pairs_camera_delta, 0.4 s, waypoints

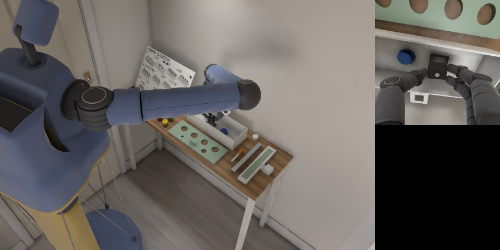R 146 -53 1940, 10 58 81, -79 -44 42, 40, tips 0 -33 176, 15 31 178, -15 30 178. Base. Camera 1441, 0 -69 -72

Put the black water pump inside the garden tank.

position x=+1 y=+10 z=+10 rotation rx=+0.4 ry=+0.4 rz=-0.2 grip=-15 thumb thumb_x=+0 thumb_y=+10 thumb_z=-3 index index_x=+0 index_y=-7 index_z=-2 middle middle_x=+0 middle_y=-8 middle_z=-2 | base forward=+0 left=+0 turn_left=+0.0
